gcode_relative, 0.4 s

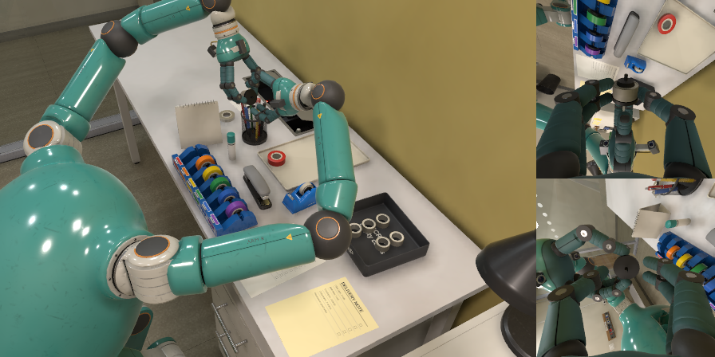R 539 1 304, -11 91 -40, 2 -40 -92, 47, tips 0 -33 145, 12 32 147, -12 32 146. L 536 27 301, 3 -41 -91, 99 12 -3, 31, tips 0 23 145, 12 -24 147, -12 -25 146. Base. Camera -111 -808 985, 48 56 -68, 76 -65 0

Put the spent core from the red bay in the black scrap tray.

T1 G91 G1 X-1.8 Y14.5 Z-6.8 A0.0 B0.0 C0.0 S14.4
T1 M100 (thumb) 0.0 11.3 0.0
T1 M100 (index) 0.0 -10.6 0.1
T1 M100 (middle) 0.0 -10.0 0.1
T2 G91 G1 X0.0 Y0.0 Z0.0 A0.0 B0.0 C0.0 S16.4
